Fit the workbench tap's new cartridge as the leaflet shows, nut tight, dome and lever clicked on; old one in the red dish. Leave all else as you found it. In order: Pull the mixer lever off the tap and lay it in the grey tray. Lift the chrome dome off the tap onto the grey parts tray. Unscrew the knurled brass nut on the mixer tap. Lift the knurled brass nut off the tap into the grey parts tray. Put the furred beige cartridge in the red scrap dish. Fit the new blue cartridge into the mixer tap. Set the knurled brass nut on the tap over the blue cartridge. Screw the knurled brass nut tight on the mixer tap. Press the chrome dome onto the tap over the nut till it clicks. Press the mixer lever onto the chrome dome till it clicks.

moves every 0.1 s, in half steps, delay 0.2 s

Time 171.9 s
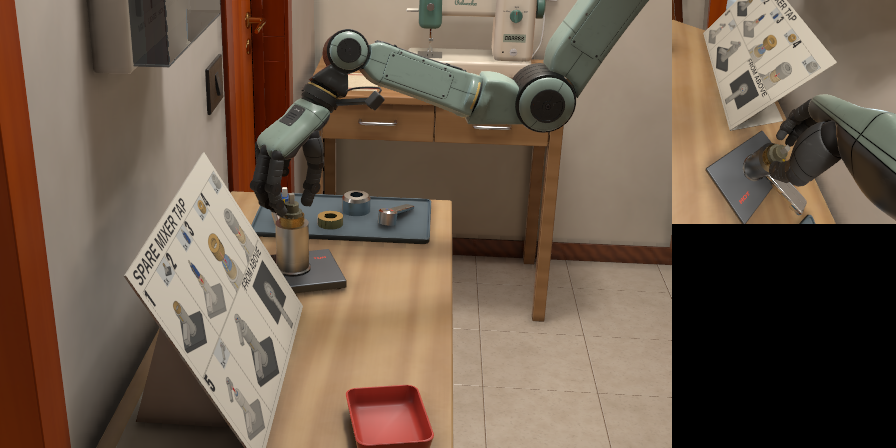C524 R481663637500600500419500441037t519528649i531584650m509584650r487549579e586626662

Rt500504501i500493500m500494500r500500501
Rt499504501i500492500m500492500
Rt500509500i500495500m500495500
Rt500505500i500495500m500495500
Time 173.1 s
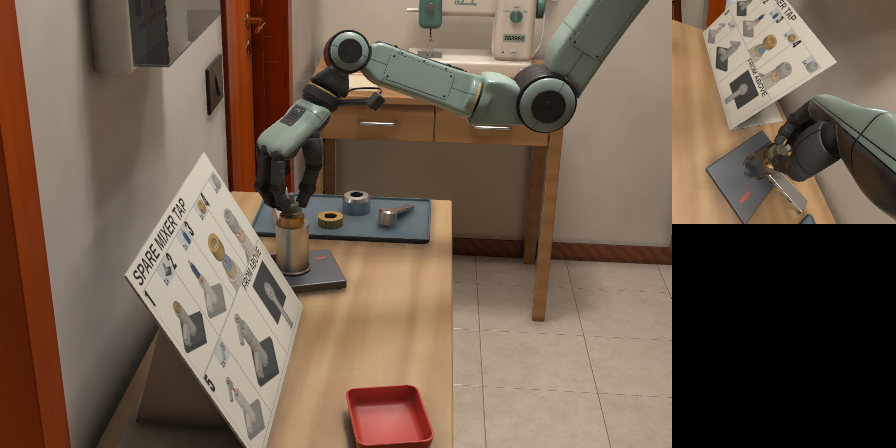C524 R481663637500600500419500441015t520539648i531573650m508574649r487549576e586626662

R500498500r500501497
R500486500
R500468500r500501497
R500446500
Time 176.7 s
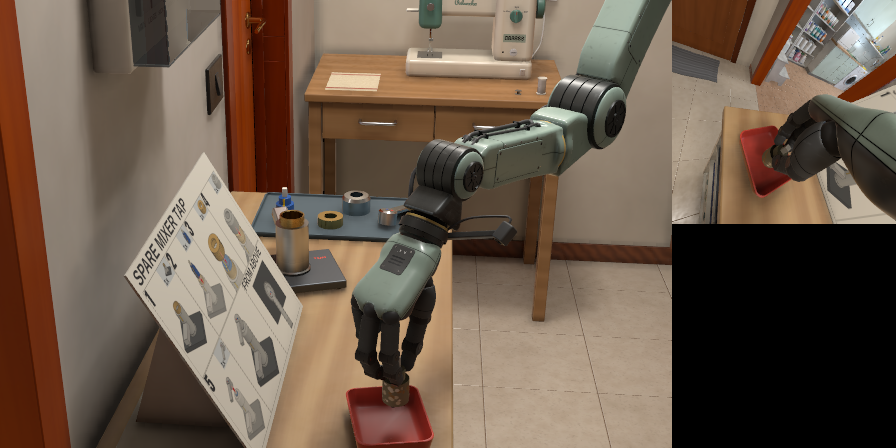C524 R521675528500600500435500424016t520538648i531573649m508574649r486552567e595618618

R500524500t500509498i499496499m500495498
R502518500
R502508500
R500502500
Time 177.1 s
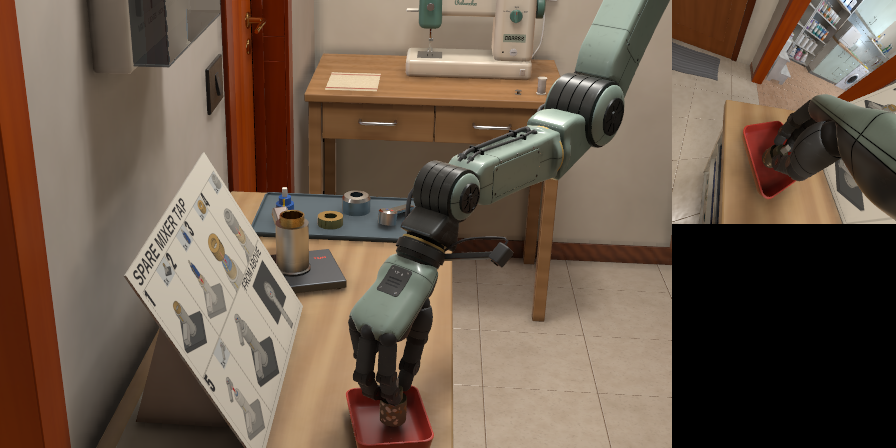C524 R520682527500600500435500424016t520538648i531572650m508574649r486552567e594617617

hold
hold
R500500502t501507498i500497499m500496498
Rt500502500i500499500m500499500
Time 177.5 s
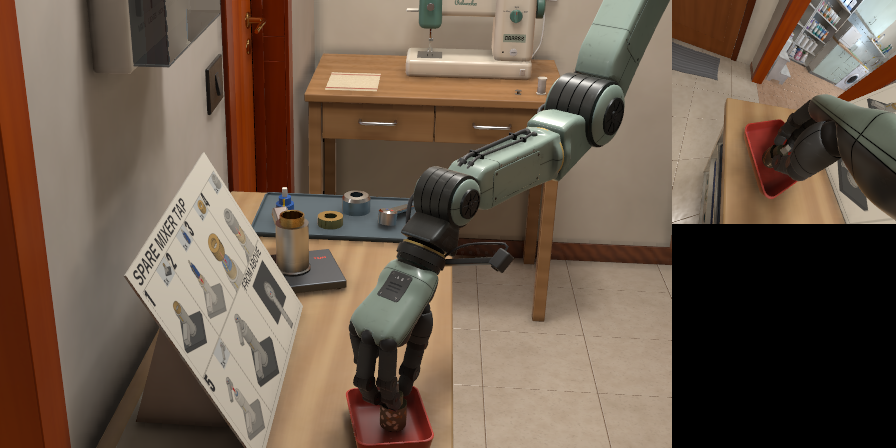C524 R520684527500600500435500424016t519538648i530572650m508574649r486552567e594617617

R500500500t500499500i500501500m500501500
hold
R500498500t500499500i500501500m500501500
Ri500501500m500501500
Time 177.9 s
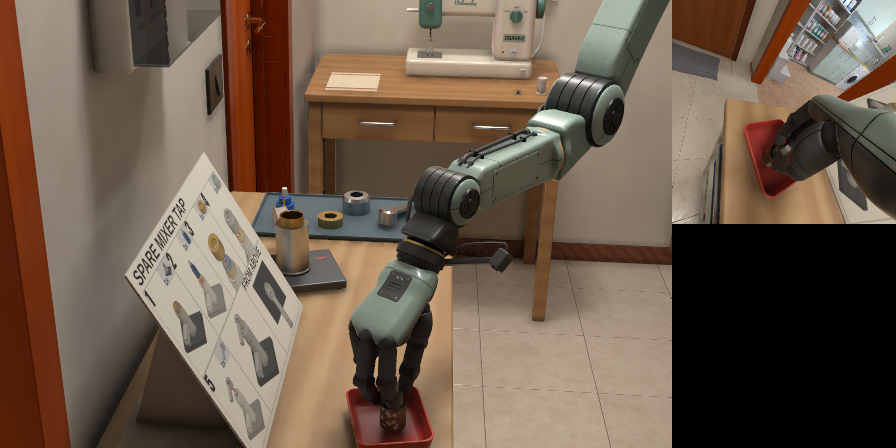C524 R520684527500600500435500424018t519537649i531573650m508575650r486552567e594617617

R500498500t500497500i500503500m500503500
R502492500t500494500i500507500m500507500r500498504
R500468500t500491500i500510500m500510500r501497507
R499446506500502500500t500491500i500510500m500509500r501497509
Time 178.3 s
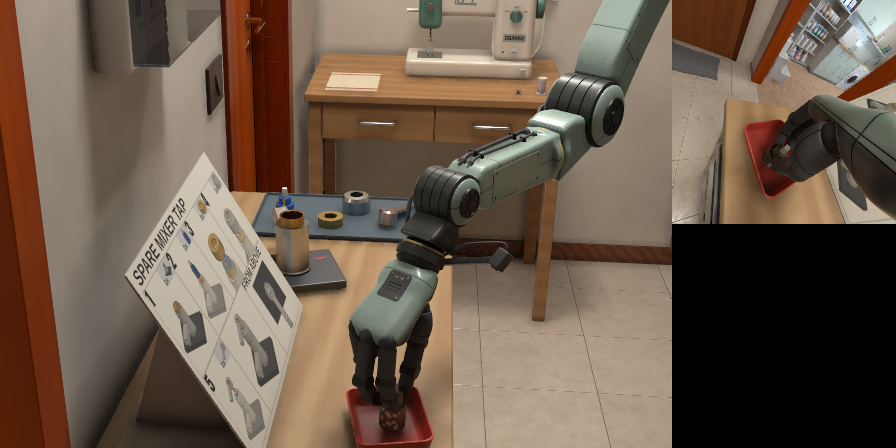C524 R520684527500600500435500424022t519535649i531576650m508577650r486552567e594617617

R495440530500512500500r500499507
R492448560500524498500r500500505
R487468587500536498500r500500503
R484488605502546500500r500500502
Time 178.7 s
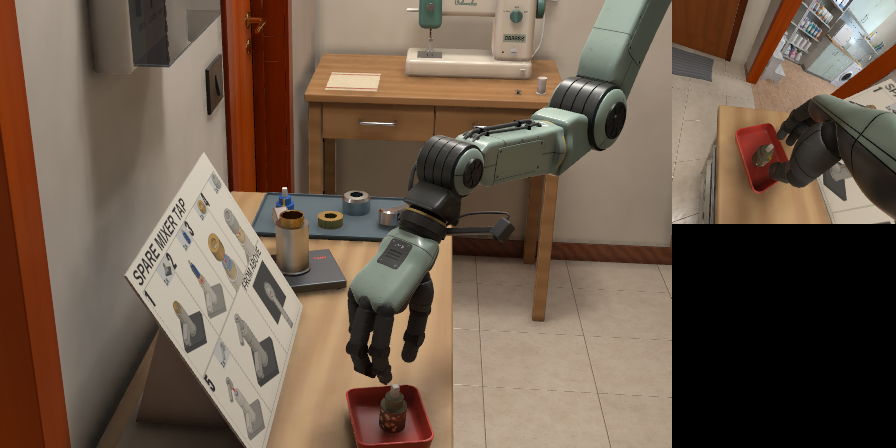C524 R520674530499600499432499427041t519526649i531586650m508587650r487548576e595619619

R484500609502548500500
R484500609502548498500r500500501
R484500609502548498500
R484498609502548500500
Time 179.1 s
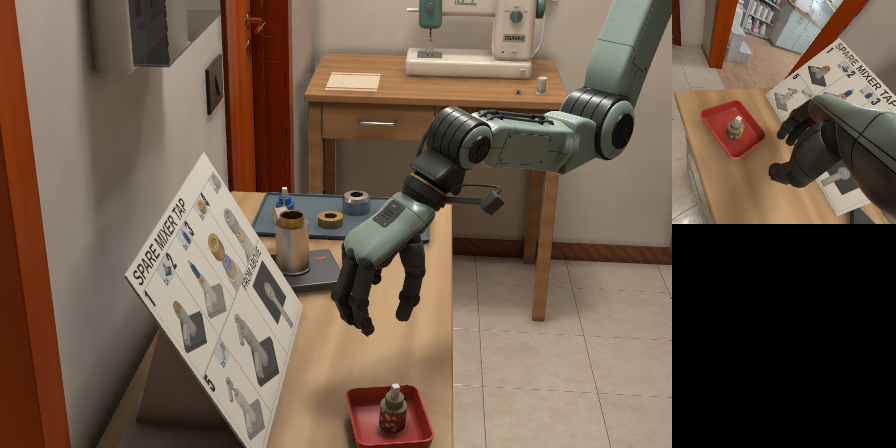C524 R516670554499600499410499456043t519525649i531587650m508587650r486549579e602627630

R484498609502548500500
R484498611502548498500
R482500610502548498500
R482500608504548499500
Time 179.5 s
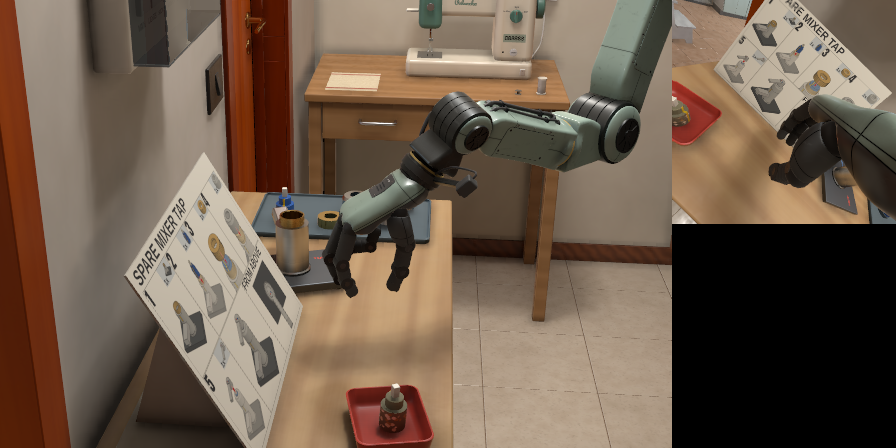C524 R513669575499600498401499486043t519525649i531587650m508587650r487549580e607631639

R484498609504548499500
R484498609502548500500
R483498611502546500500
R484498611502548498500
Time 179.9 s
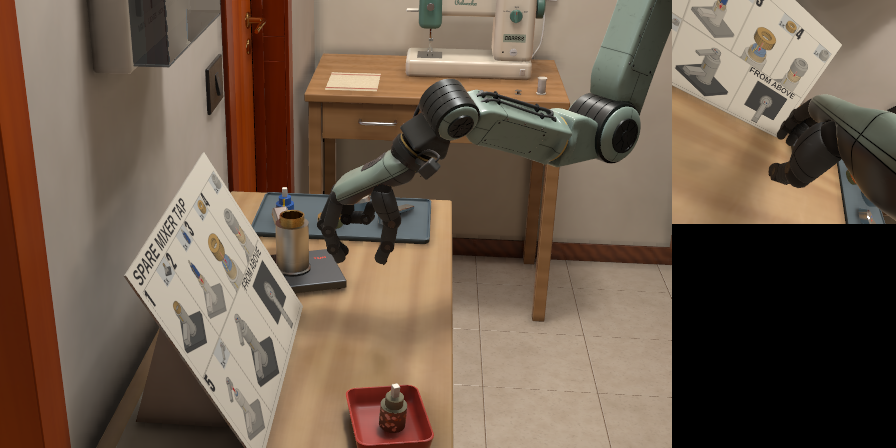C524 R509668602500600499404500527043t519525649i531587650m508587650r487549580e608633644

R482498608502548498500
R480498608502548500500
R478498608502548500500
R474498607502548498500
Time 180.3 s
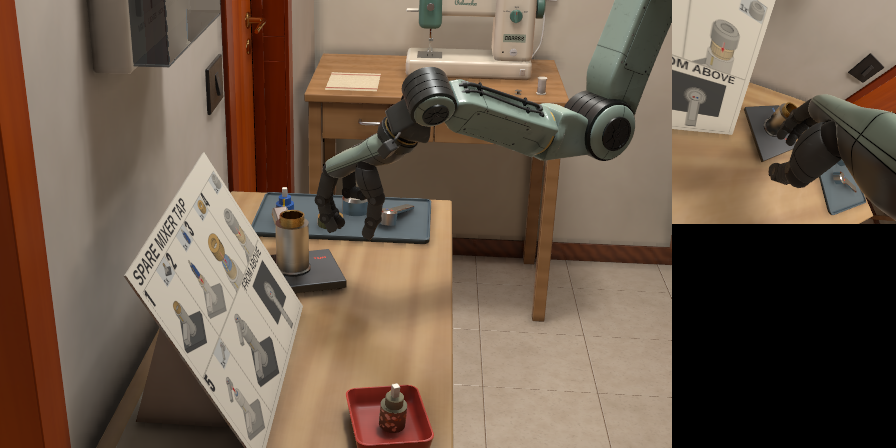C524 R505668626500600499419501559043t519525649i531587650m508587650r487549580e607633649

R466498606504546499500
R459498603504542499500
R453498602502542500500
R447498599502540500500
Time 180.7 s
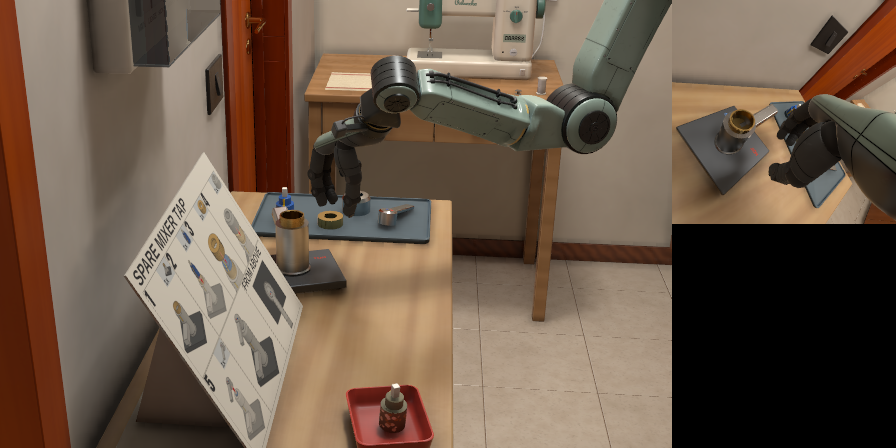C524 R500667646500600499442501581043t519525649i531587650m508587650r487549580e600631651

R447498597502540500500
R447496597502540500500
R445496596502540500500
R446496594502540500500
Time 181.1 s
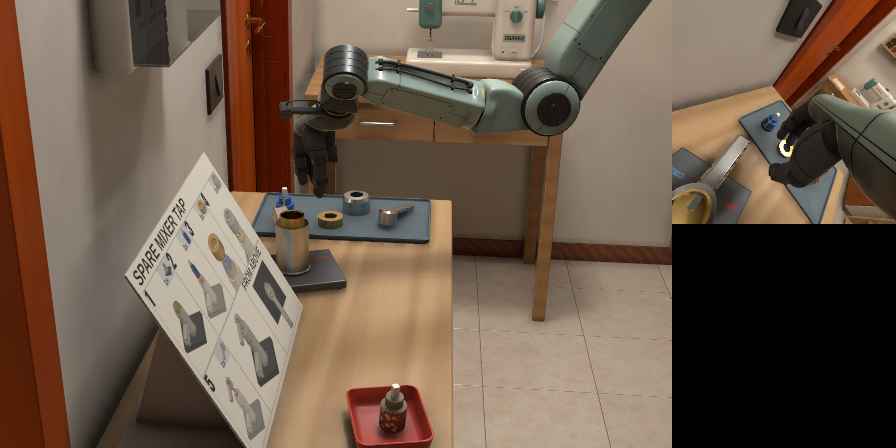C524 R488667671500600499473501596043t519525649i531587650m508587650r487549580e586625655

R456502580502534500500
R465508565502528502500
R473516552500522502500
R485530528
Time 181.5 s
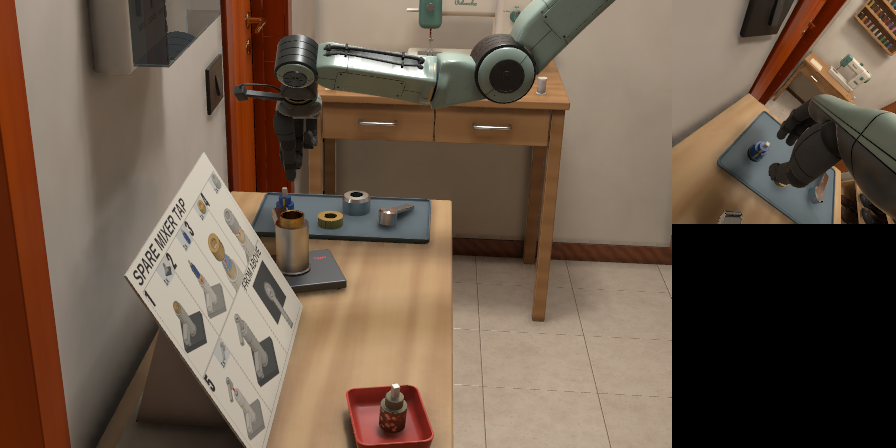C524 R477667689501600500501500600043t519525649i531587650m508587650r487549580e568613661

R495536507502502500500
R500522500
hold
hold
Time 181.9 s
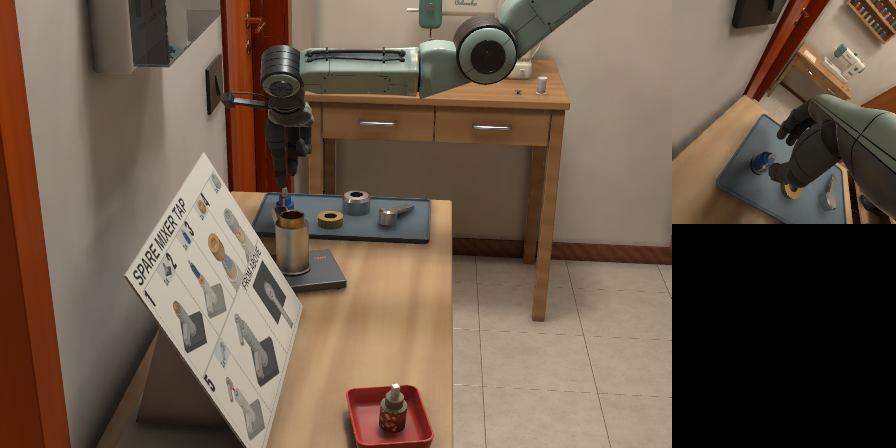C524 R474673695500600500508500600043t519525649i531587650m508587650r487549580e561606664

hold
R500522500t500503500i500498500m500498500
R500544498t500505500i500495500m500495500
R502548498
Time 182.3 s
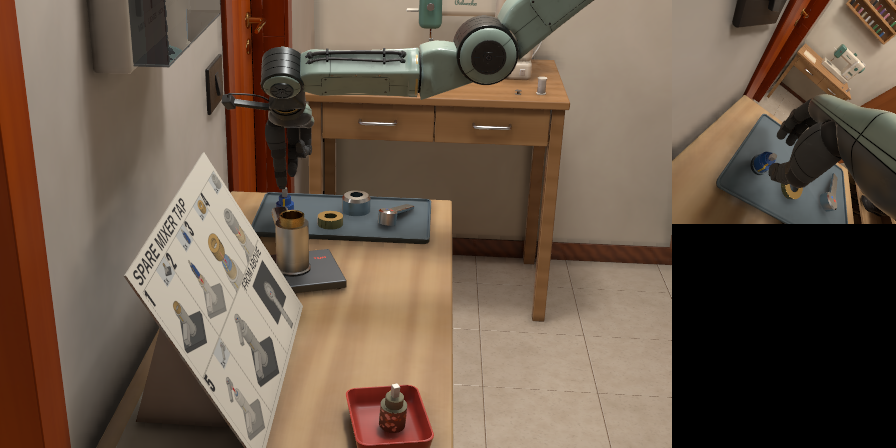C524 R474673695500600500508500600043t519525649i531587650m508587650r487549580e561606664

R502540498i500499500m500499500
R502524498t501508498i500497499m500497499r500500498
Rt500501500i500499500m500499500r500499500
Rt501505499i500497500m500497500r500500499
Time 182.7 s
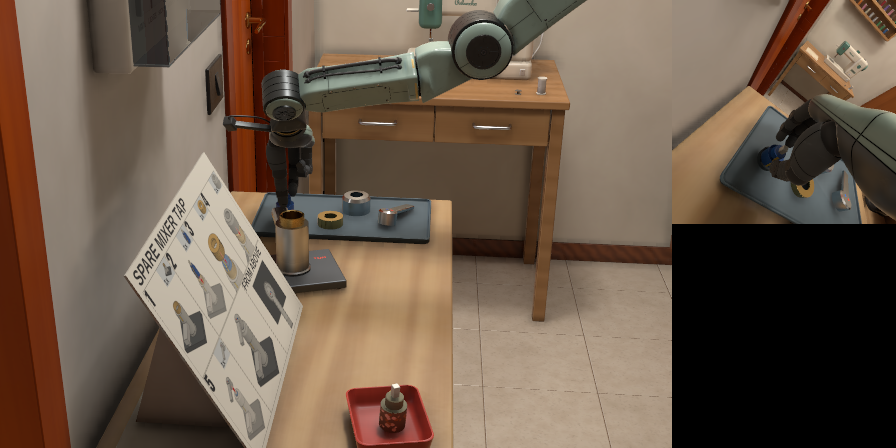C524 R474684694500600500508500600034t519530649i531583650m508583650r487549580e559603664

R500500500t501508498i499495499m500496499r500500496
Rt500498500i500501500m500501500r500500501
Rt499497501i500500501m500500501r500500502
Rt499498502i501498501m500497501
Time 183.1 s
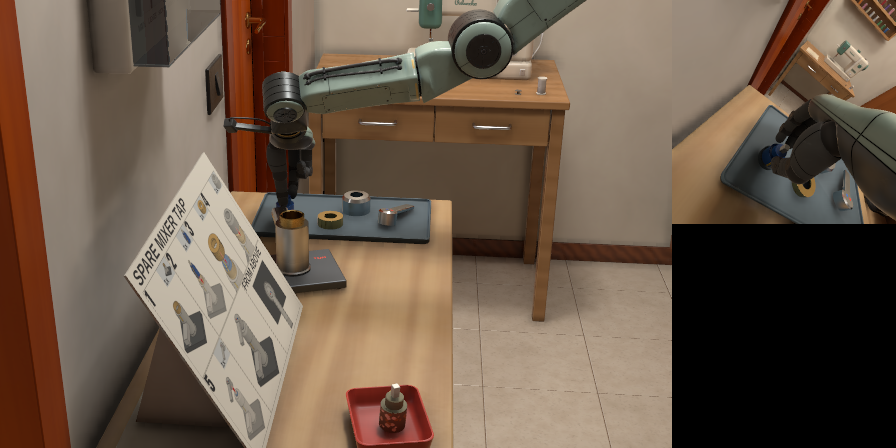C524 R474684694500600500508500600022t520537647i530578649m508579649r487548577e559603664

Rt500505501i500492500m500492500
Rt500504500i500494500m500495500
Rt500505500i500495500m500495500
Rt500502500i500499500m500499500
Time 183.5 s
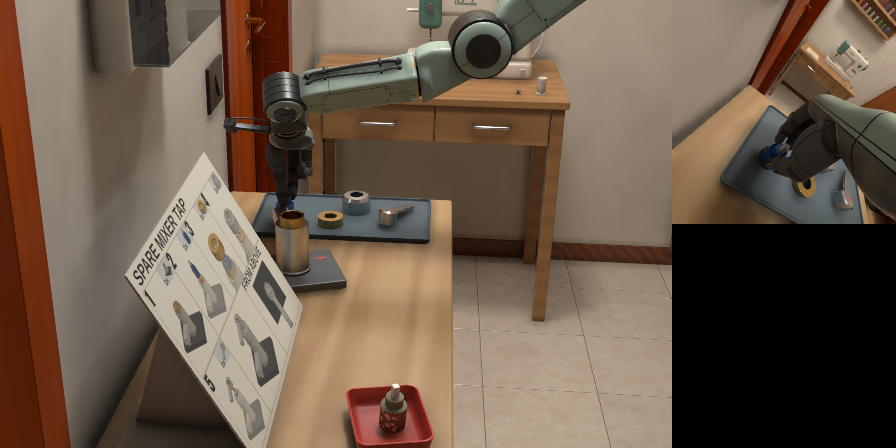C524 R474684694500600500508500600020t520536649i531575650m508575650r487548580e559603664

Rt500507498i499497499m500498499r500500498
R500500500t501510497i499496498m500497498r500500496
hold
Rt501510497i499494498m500494498r500500496
Ri499493498r500500497
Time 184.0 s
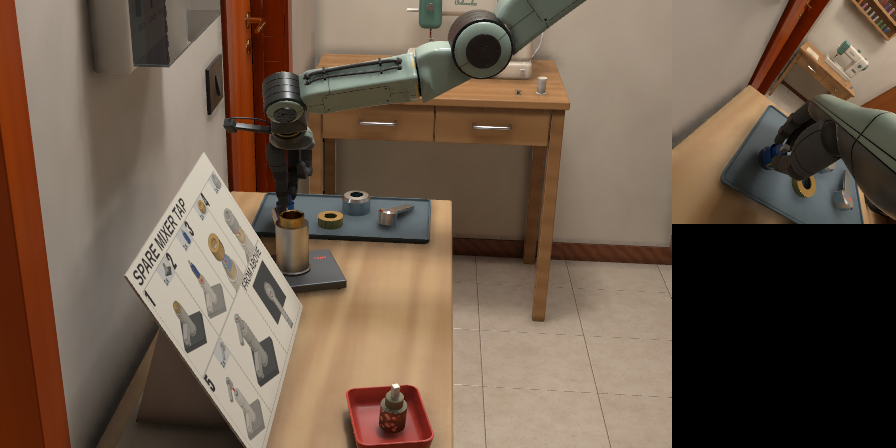C524 R474684694500600500508500600017t519538649i531574650m508574650r486548579e559603664

Rr500500497
Rt501511497r500501497
R500498500r500501497
R500486500t501512497r500501497
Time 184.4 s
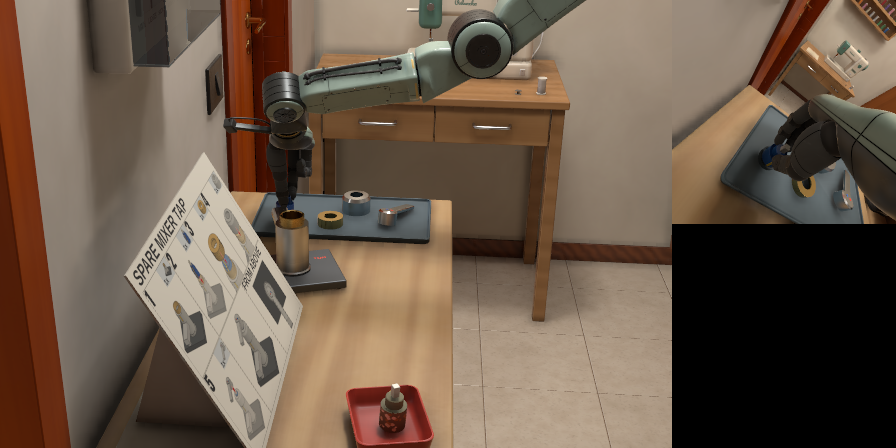C524 R474684694500600500508500600016t520538648i531573650m508573649r487548573e559603664

R500472500r500501497
R500456500
R502442498t501512497i499493498r500501498
R502434490500490500500t501513496m499494497r500502498
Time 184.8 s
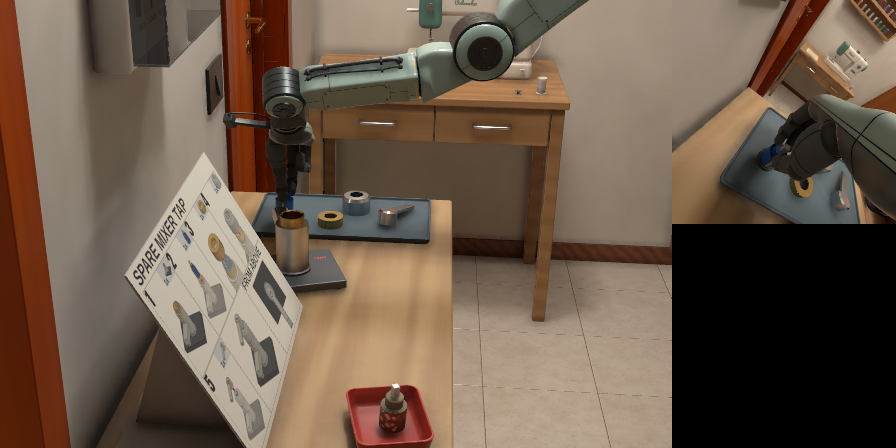C524 R474681694500600500508500600016t520539648i531573650m508573650r486550570e560604664

R501434480500478500500
R504452474500462498500
R505472472500446498500m500494498
R505484470500438500500
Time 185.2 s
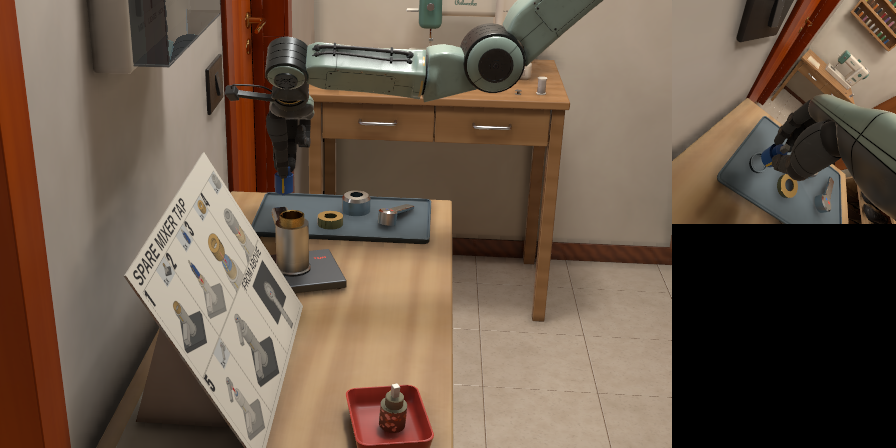C524 R474669693499600500503500600015t520539648i531573650m508573649r486552567e565610663

R505486468500436500500
R504486464500436500500
R504486462498436500500
R504488462498436500500
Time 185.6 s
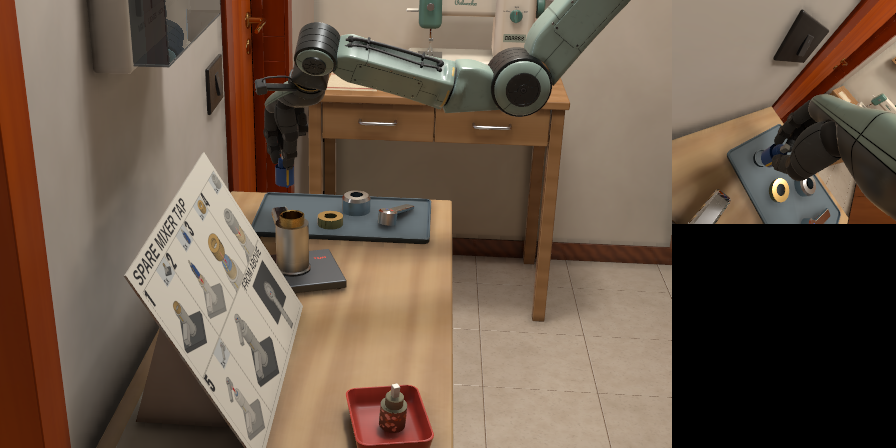C524 R475662685500600501456500590015t520539648i531573650m508573649r486552567e577620662

R504488464498436502500
R504486464498436502500
R504486464498436500500
R504486464498436500500
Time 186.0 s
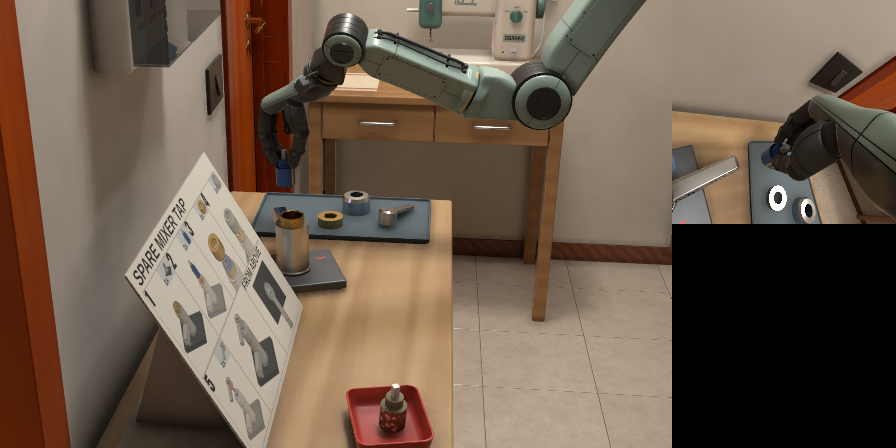C524 R476659677500600500419500558015t520539648i531573650m508573650r486552567e586625664

R504488462498436500500
R504488462498436500500
R504486464498436500500
R502484464498436500500
